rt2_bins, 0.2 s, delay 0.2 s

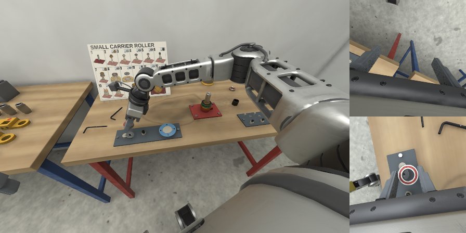R 488 -12 72, 15 48 -87, 95 -31 0, 41. L 305 265 183, 0 0 -100, 0 100 0, 110. Base. Camera 113 -37 424, 64 -32 -70, -45 -89 0

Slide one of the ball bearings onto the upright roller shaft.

0 126 87 136 128 128 128 183 128 128 128 128 128 128 0 128 128 128
